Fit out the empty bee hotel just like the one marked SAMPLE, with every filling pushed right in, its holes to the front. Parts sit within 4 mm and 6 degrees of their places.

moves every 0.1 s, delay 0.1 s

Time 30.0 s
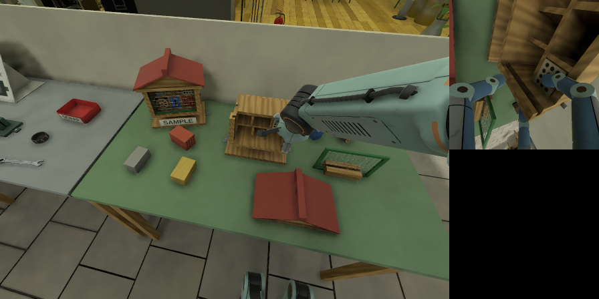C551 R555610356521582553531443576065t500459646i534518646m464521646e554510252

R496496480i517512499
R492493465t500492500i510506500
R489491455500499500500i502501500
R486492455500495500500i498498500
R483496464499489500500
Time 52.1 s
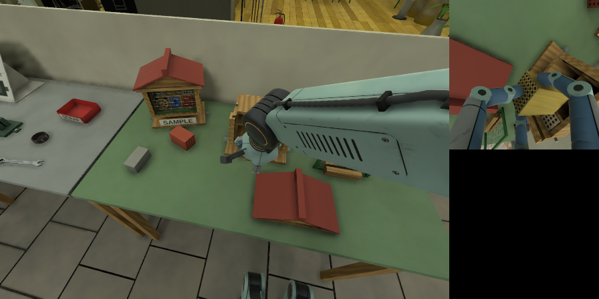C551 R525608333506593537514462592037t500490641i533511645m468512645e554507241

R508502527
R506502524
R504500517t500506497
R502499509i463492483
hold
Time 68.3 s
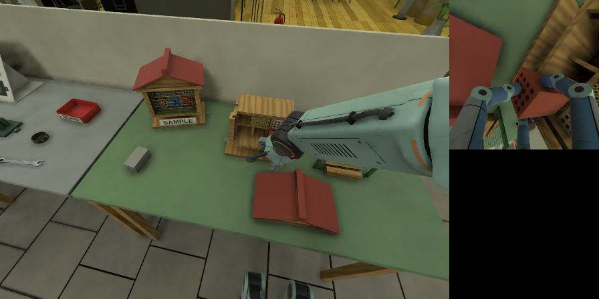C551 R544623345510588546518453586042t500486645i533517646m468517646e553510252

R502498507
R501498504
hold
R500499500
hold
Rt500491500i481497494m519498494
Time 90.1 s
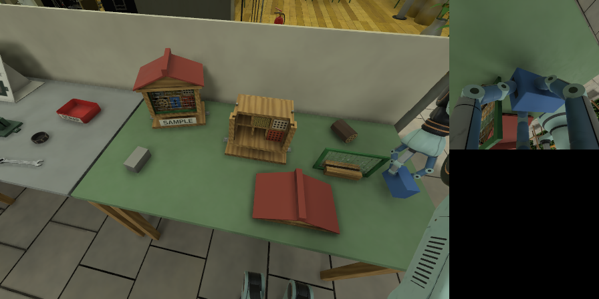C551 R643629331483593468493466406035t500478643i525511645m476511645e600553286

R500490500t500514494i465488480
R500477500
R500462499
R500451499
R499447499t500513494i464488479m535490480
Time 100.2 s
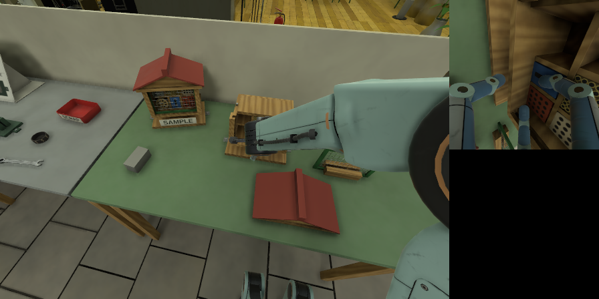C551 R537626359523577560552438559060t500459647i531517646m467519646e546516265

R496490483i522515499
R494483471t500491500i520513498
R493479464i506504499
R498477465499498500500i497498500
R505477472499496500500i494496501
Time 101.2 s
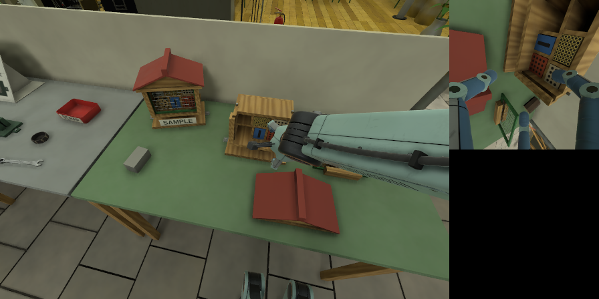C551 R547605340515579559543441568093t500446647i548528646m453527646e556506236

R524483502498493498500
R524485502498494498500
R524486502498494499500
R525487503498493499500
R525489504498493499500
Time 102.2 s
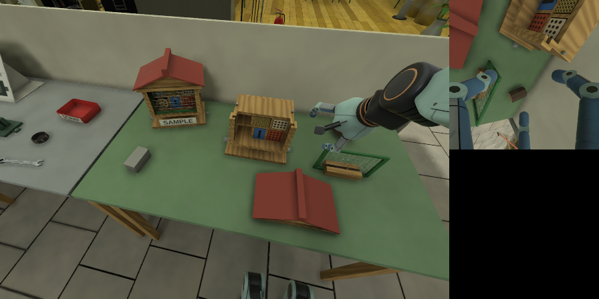C551 R578592346500583556518445582093t500446647i548528646m453527646e555505233

R552518526497486497500
R551526529498487497500
R548532531498488497500
R546536531498489497500
R545538531499489497500
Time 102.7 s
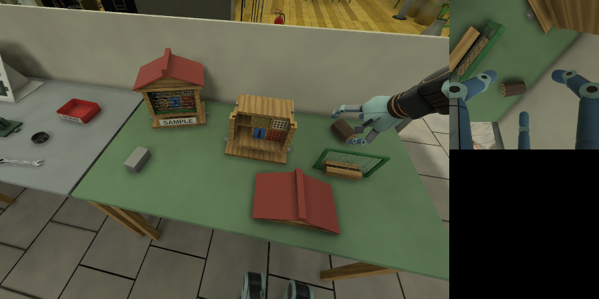C551 R604605361491586550495450586093t500446647i548528646m453527646e568514258

R544537531499489496500
R543536531499489496500
R537532527500491497500
R529526521500493497500
R520517515500495498500
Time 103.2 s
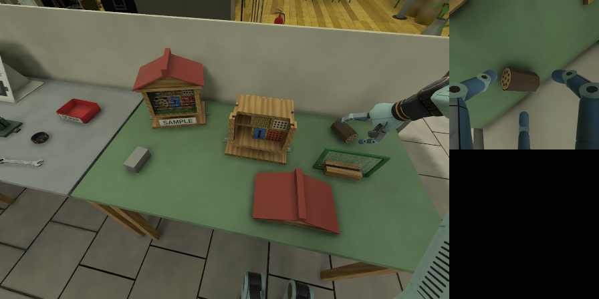C551 R627623376485588545476452585093t500446647i548528646m453527646e587536280

R512511510500497499500
R506505505
hold
R500499500501500499500
hold
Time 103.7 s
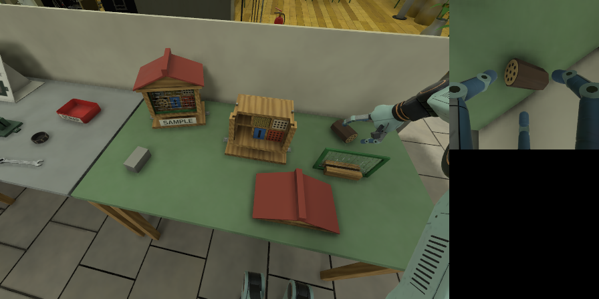C551 R632627380485588545472453584093t500446647i548528646m453527646e593545285

hold
Rt500509500i501500500m498501500
Rt500517500
hold
hold
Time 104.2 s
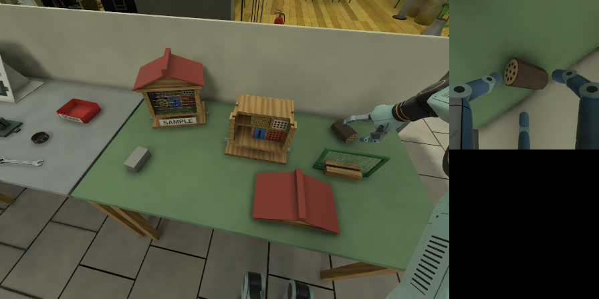C551 R632627380485588545472453583086t500457647i548528646m452527646e593545285

hold
hold
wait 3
R499507502
R499515504500499500500
R499521503
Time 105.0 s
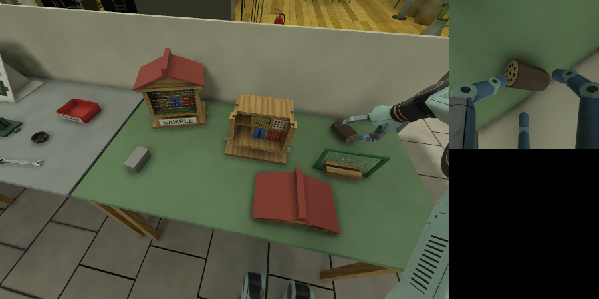C551 R631629380485588545472453583083t500462647i548528646m452528646e593545285

R500523502
R500519500
R500513500
R500507500
hold
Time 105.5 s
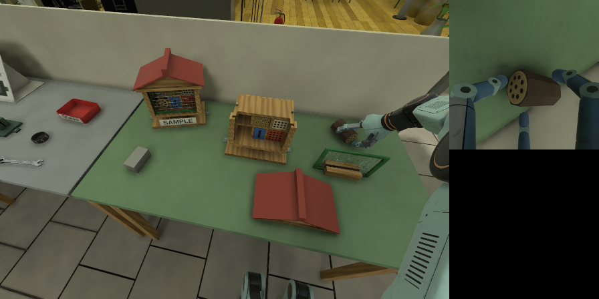C551 R631639381485588545471453583083t500462647i548528646m452528646e594550287

hold
hold
R500503500t500512500i489494500m511494500
R500506500
R500506500t500512500i489494500m511494500
R500505500i490494500m510494500
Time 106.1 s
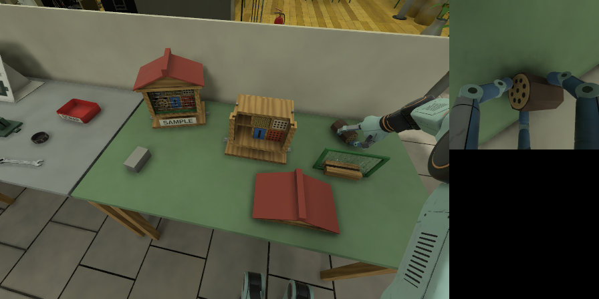C551 R631641381485588545471453583063t500473647i540523646m460523646e595550288

Rt500505500i490494500m510494500
Rt500504500i490494500m510494500
Rt500503499i497498499m504498499
Rt500511495i485492495m515492495
Rt500520489i472485488m529485488
Rt500525486i465481482m536481482
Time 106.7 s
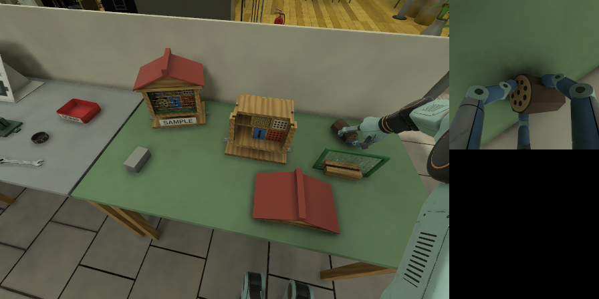C551 R631642381485588545471452583049t500480646i534518647m466519647e595551288

Rt500522487i465482482
Rt500515491i464485482m536485482
Rt500507496i462489482m537488482
Rt500505498i462490482m538490482
Rt500505498i461491482
Rt500505498i461491481m539491481
Rt500504498i460492481
Ri461492481m539492481
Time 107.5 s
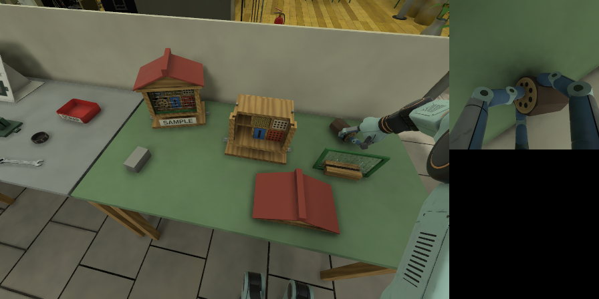C551 R631642381485588545471453583035t500493640i533512645m467512645e595551288

Rt500503499i461493482
Rt500502499i461493482m539493482
R500498500t500501500i461494482
R500488500m539494482
R500478500t500500501
R500476500i461495482m539495482
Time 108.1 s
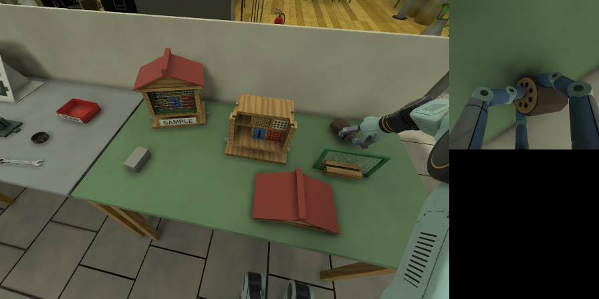C551 R631640381485588545471453583036t500492640i532512645m467512645e594550288

R500480500t500499501
R500488500
Rt500499501i460496482m540496482
Rt500499501
Rt500498501
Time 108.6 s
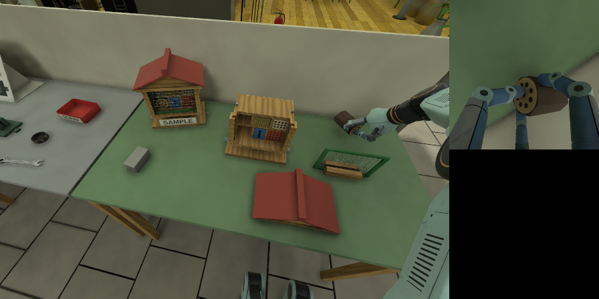C551 R631632381485588545471453583037t500491641i532513645m467513645e593547286

R500498499m540496481
R498490499t500498501i460497481
R495480498
R489466495
R483455492
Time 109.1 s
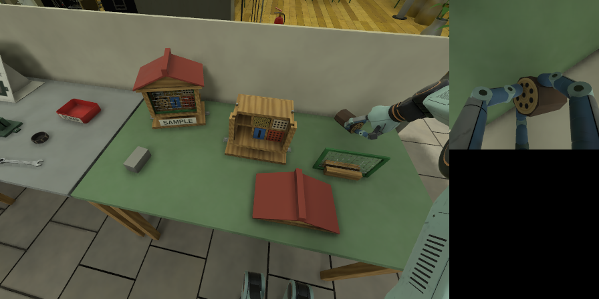C551 R630628380485588545471453583038t500488643i532513645m467513645e592545285

R476453489500502500500t500515490i467486485m533487485
R468456485500504501500i467486484m533487484
R459463481500506501500t500512492i466487484m534487484
R453470479500507500500
R449475477500508500500t500509495i465488484
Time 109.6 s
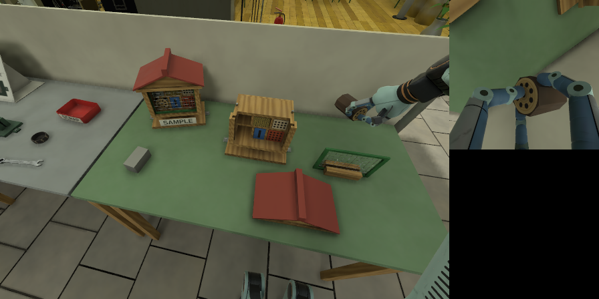C551 R615605374487588546476452585035t500492640i533512645m467512645e579526273

R448478476500509501500i465489484m535488484
R447479476500509501500
R447480476500508500500m535489483
R446482476500508500500
R445485475501508501500i464490483
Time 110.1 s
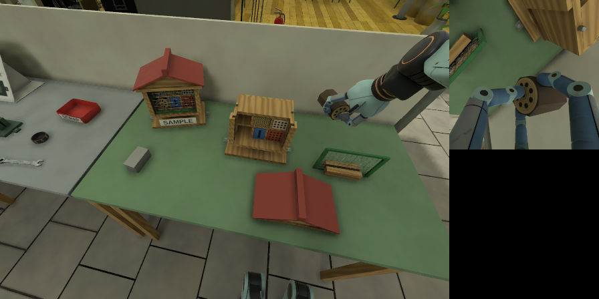C551 R587592360496587548490452587036t500492640i532512645m467511645e562511252

R445489475501507501500t500508495m536490483
R444493475500507501500
R444497475500508501500
R445501475500507501500
R444505475500506501500i464491483
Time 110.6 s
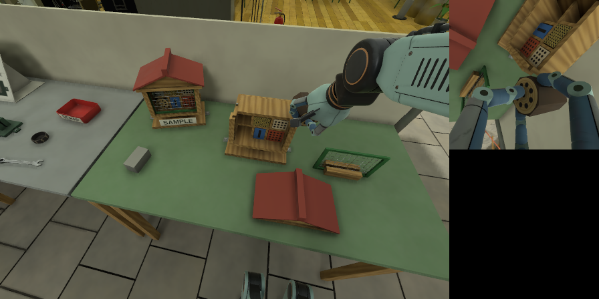C551 R557588347503587550503450587036t500492640i532512645m467512645e556505233

R444509475500506501500
R445512476500506501500t500508496i463491483m536491483
R446514477500506501500t500507496m537491483
R451517482499506501500
R460522489499505501500
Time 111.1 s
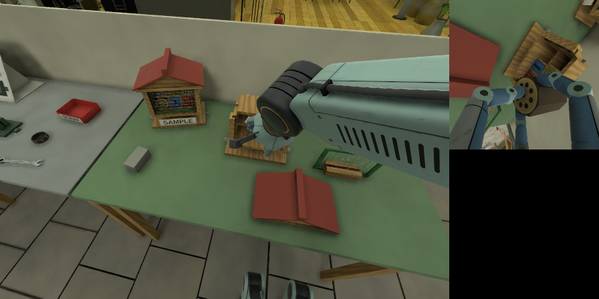C551 R527592333510586550513449585036t500492640i532512645m467512645e559505231

R476530502m537491482
R489536513500501501500i463491482
R497539519t500506497
R500538521m538491482
R502535522
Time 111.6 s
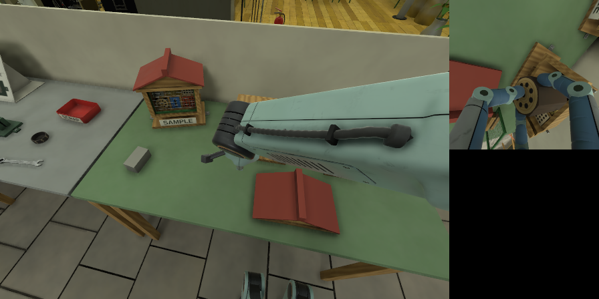C551 R515609335512586549518450585036t500492640i532512645m467512645e551508245

R501531522i462491482
R500521520t500506497
R500510515
R500502508t500505497
Ri462491481m538491481
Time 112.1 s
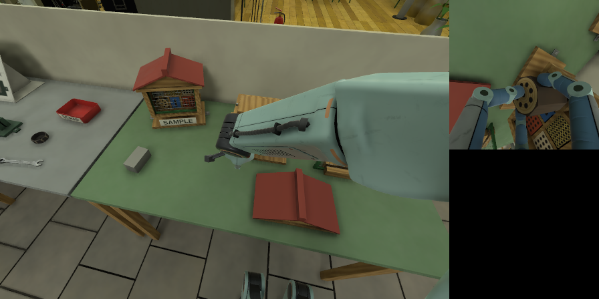C551 R515623346511587549518450585036t500492641i532512645m467512645e544513258

R500500501
Rt500505498
Rm538492482
R500503503501499500500t500504498
R499506506502499499500
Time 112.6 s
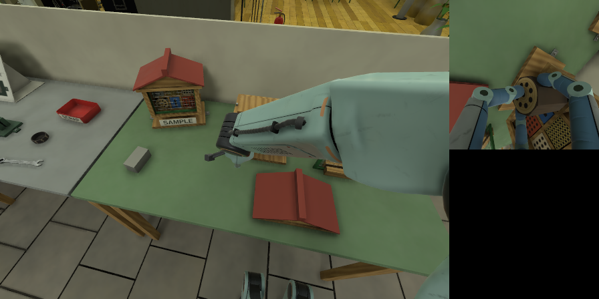C551 R515623346511587549518450585036t500492641i532512645m467511645e544514259

R499504507
R500501506501500500500t500504498i462492481
R501500506
R502500508m539492481
R502499509
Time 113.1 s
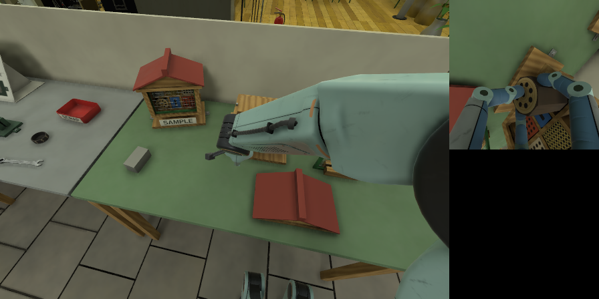C551 R515625350511586550517448584036t500491641i532512645m467511645e543515262

R502499508t500503499i462492482m538493482
hold
hold
Rm539493481
Ri461492481
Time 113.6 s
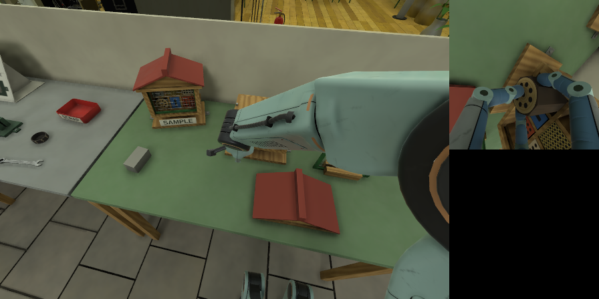C551 R516625353511586550517448584036t500491641i532512645m467512645e543516263

Rt500490501i483498495m517498495
Rt500491497i512507500m488507500
Rt500491497
Rt500488499i512508500m487508500
Rt500489504i508506500m492506500
Rt500490506i500504501m501504501
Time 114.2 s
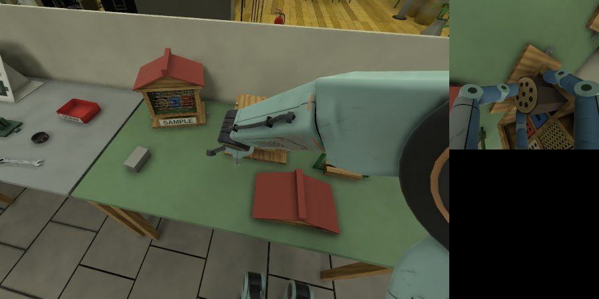C551 R516625353511585551517448584059t500480639i542518645m457518645e543516263

Rt500494505i496502501m505502501
Rt500497503i495501501m506501501
Rt500498502i496500501
hold
hold
